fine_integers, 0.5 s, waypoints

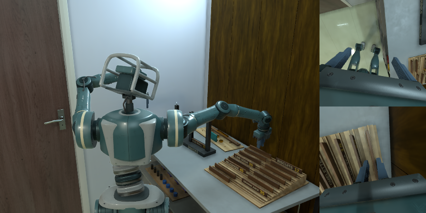R 356 -767 119, 22 -4 -97, 50 -85 15, 21. L 416 -11 369, 0 0 -100, 0 -100 0, 110. Base. Camera -1221 -121 918, 95 -2 -32, -2 -100 -1
35614,-76698,11911,29165,8090,3083,2085,41618,-1147,36903,31407,16,12,11000,0,0,0

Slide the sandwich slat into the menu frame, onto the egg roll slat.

35885,-77095,8774,28980,8040,3219,2085,41637,-1117,36884,31410,18,2,11000,8,27,-1
